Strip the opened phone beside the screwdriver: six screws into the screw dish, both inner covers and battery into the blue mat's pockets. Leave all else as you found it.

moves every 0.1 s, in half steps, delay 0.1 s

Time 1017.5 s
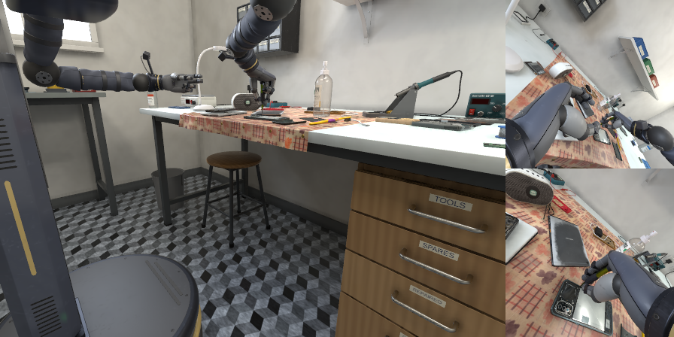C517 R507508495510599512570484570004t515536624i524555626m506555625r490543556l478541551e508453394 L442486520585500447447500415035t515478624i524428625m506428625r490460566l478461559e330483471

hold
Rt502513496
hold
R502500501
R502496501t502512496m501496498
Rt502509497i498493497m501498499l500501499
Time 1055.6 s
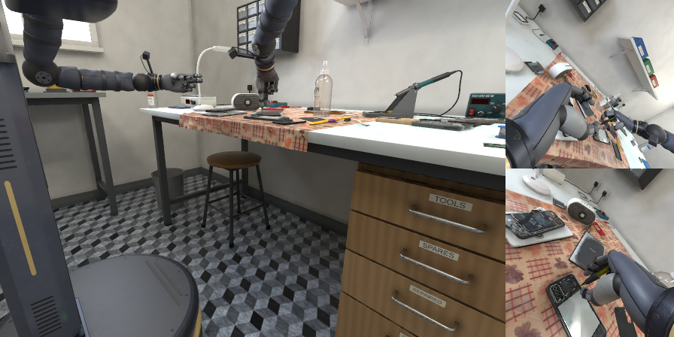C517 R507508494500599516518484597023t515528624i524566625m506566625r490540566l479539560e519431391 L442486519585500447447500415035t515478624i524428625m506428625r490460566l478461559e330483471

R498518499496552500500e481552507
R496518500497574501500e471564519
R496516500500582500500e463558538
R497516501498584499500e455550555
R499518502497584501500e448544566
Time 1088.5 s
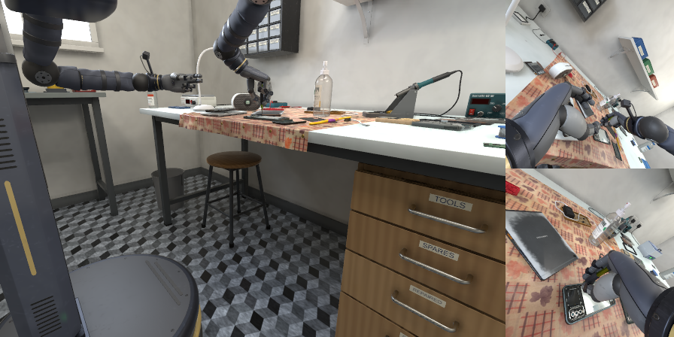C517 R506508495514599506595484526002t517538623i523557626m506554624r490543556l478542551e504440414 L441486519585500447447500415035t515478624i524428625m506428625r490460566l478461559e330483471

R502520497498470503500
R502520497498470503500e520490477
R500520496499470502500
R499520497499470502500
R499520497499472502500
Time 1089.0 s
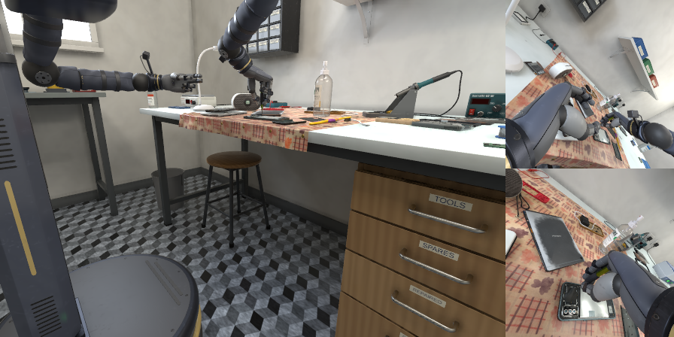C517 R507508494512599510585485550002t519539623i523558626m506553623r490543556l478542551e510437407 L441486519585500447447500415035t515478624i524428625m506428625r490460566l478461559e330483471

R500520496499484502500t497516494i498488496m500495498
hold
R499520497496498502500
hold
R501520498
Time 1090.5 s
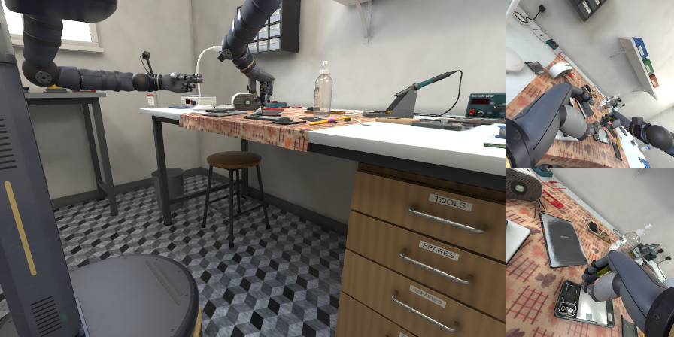C517 R506508494511599511577485561001t516539623i524556625m506554624r490543556l478542551e512435404 L441486519585500447447500415035t515478624i524428625m506428625r490460566l478461559e330483471

Rt501515495m500494497
Rt501514495i498491497
hold
Rt500513495m500495498
Rt500512496i497492497
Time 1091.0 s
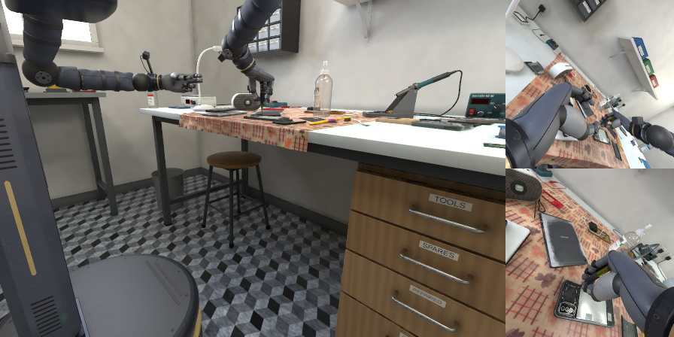C517 R506508494511599511577485561002t517539624i525556626m506554624r490543556l478542551e512435404 L441486519585500447447500415035t515478624i524428625m506428625r490460566l478461559e330483471

Rt500511496m500496498
hold
Rt500510496i498492497
R500518496
R499512497t500511496
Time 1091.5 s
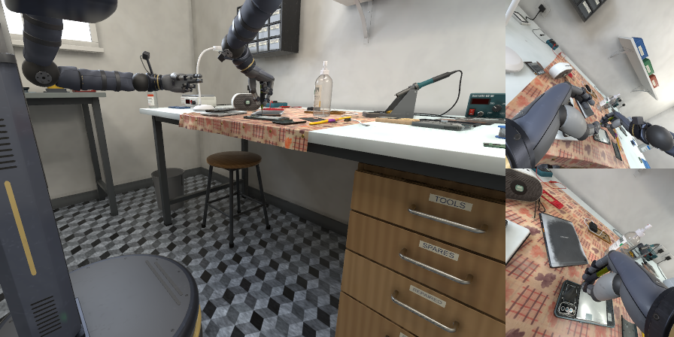C517 R506508494511599511577485561002t517538624i524557626m506554624r490543556l478542551e512435404 L441486519585500447447500415035t515478624i524428625m506428625r490460566l478461559e330483471

R497502501t500514495i498490497m500495498
R499498502i498490496m500494497
R499496502t500515495
Rt500514495m500494497
R499496502t500513496i497491497m500495498
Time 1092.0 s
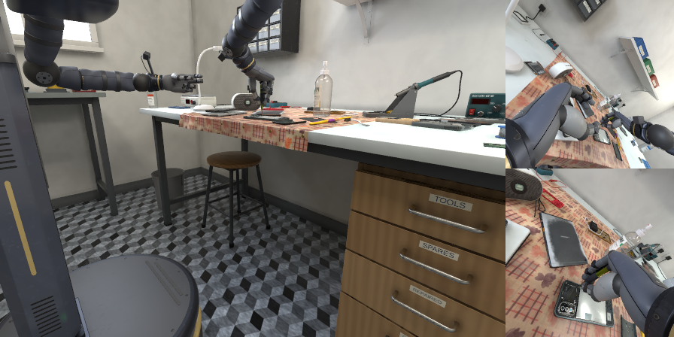C517 R506508495510599510578486561002t517538624i525556626m506554624r490543556l478542551e512435404 L442486520585500447447500415035t515478624i524428625m506428625r490460566l478461559e330483471

R501498503t500511496
Ri498492497m500496498
Rt499509497i498492497
Rt499507498i498493498m500497499
Rt499506498m500498499
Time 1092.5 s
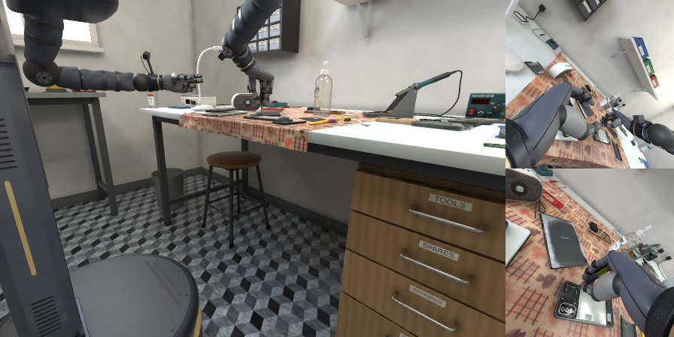C517 R506507495510599510578486561002t517538624i524557626m506554625r490543556l478542551e512435405 L442486520585500447447500415035t515478624i524428625m506428625r490460566l478461559e330483471

Rt499505498i498494498r500500501
Rt499503499i499495498m500499499r500499502l501499501
Rt499503499i499496498r500499503l501499502
Rt499505498i499495498r500499503l501499503
Rt500508498i499494498m500498499r500499501
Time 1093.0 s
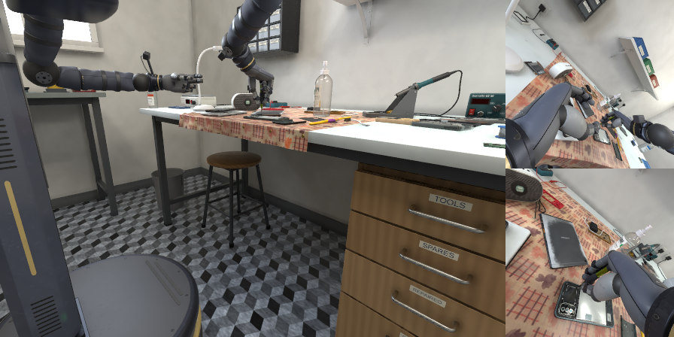C517 R506507495510599510578486561004t517537624i524557626m506554625r490542558l479541552e512435405 L442486520585500447447500415035t515478624i524428625m506428625r490460566l478461559e330483471

Rt500510497i498493498m500496498r500500499l500500499
Rt500512496i498491497m500495498r500501498
Rt500511496r500501498
R500500500500502500500t500508497i498493497m500497498r500501498l500501499
R500500500500514500500t500506498
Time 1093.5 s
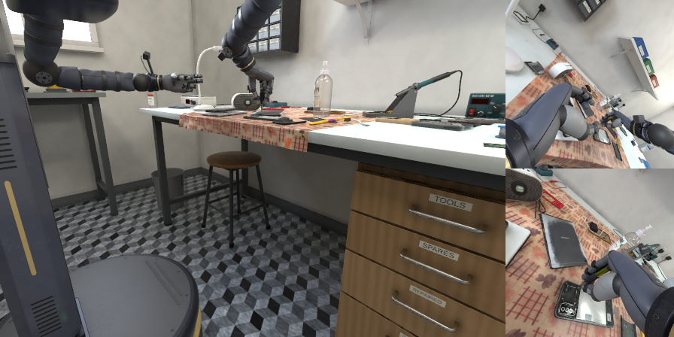C517 R506507495510599510578486561002t517538624i525557626m506554625r490543557l478541552e512435405 L442486520585500447447500415035t515478624i524428625m506428625r490460566l478461559e330483471

R498500499500526500500i498494498m500498499e486506522
R498500499500532500500t500508498m500497499
R500500500500532500500t500511496i498492497m500496498
R500500500500532500500t500510497
R500498500498532499500t500508497
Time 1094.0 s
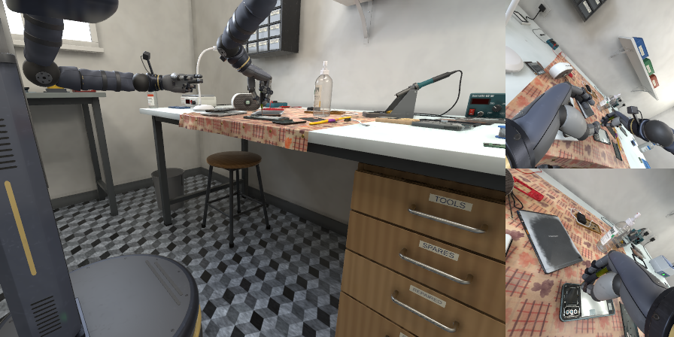C517 R506508495512599507591486539002t517538624i524557626m506554625r490543556l478542551e508437409 L442486520585500447447500415035t515478624i524428625m506428625r490460566l478461559e330483471

R498500499498528499500t500507498i498493498m500497499
R497502501500522500500e484500521
R500502500500512500500
Rt500506498i498494498
Rt500504499i499495498m500498499r500500501
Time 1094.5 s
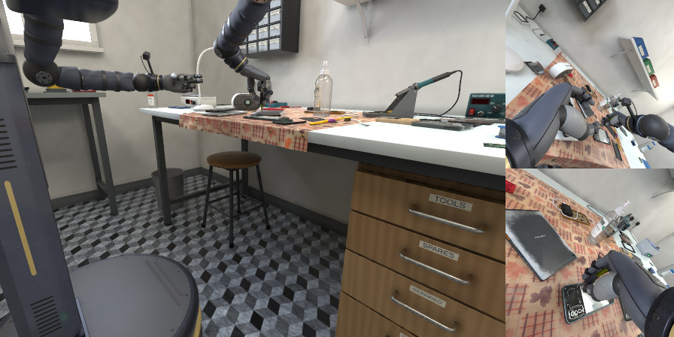C517 R506508495513599504597486521003t517538624i524557626m506554625r490543556l478542551e504439415 L442486520585500447447500415035t515478624i524428625m506428625r490460566l478461559e330483471

Rt499503499m500499499r500499502l501499501
Rt499502499i499496498m501500499r500499503l501499502
Rt499502499i499497499r500499503l501499503
Rt500504499i499496499r500499503l500499503
Rt500508497i498494498m500497498r500499501l500500501
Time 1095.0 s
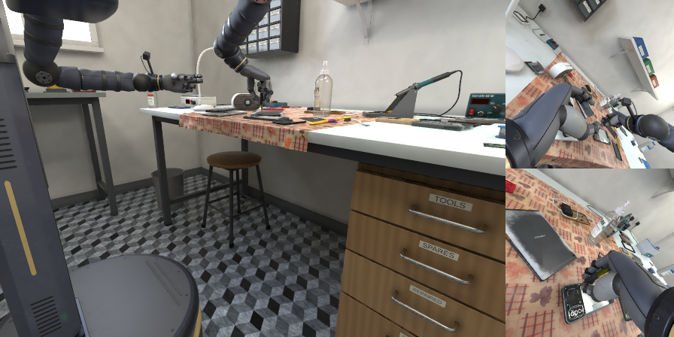C517 R506508495513599504597486521004t517537624i525557626m506555625r490542560l479541554e504439415 L442486520585500447447500415035t515478624i524428625m506428625r490460566l478461559e330483471

Rt501513496i498491497m499494498r499500499l500500499
Rr499500497l500501498
Rt501512496m500494498l500501498
Rt501511496i497492497m500495497r500501498l500501498
Rt500504499i498495499m500498499r500501498
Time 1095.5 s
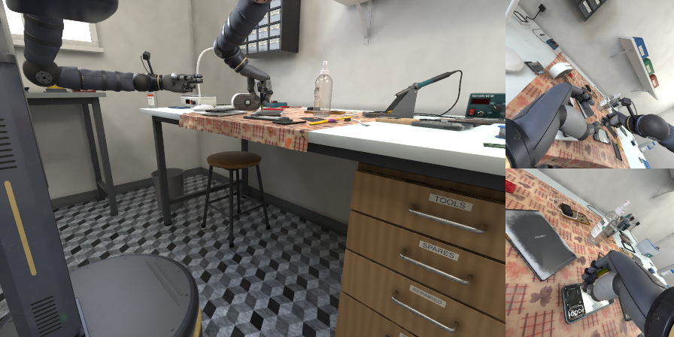C517 R506508495513599504597486521002t517538624i525556626m506554625r490541558l478541553e504439415 L442486520585500447447500415035t515478624i524428625m506428625r490460566l478461559e330483471

Rt499503499m500499499r500501500l501500500
R502500501i499495498r500500501l501499501
Rr500499502l501499502
Rt500503499i499496498r500499502
R498502499t500504499l500500502
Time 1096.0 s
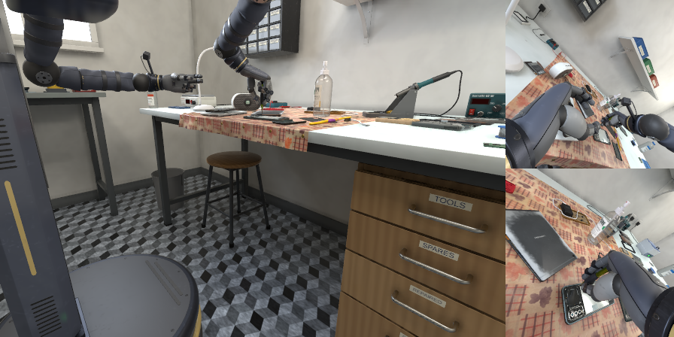C517 R507508495513599504597486521003t517537624i525557626m506554625r490542559l479541553e504439415 L442486520585500447447500415035t515478624i524428625m506428625r490460566l478461559e330483471

R498504499t500505498r500500501
Rt500507498i498495499m500498499l501500500
Rt501508498i498494498m500497499r500501499l501500499
Rt501510497i498492497m500496498r500501498l500501498
Ri498492497r500501497
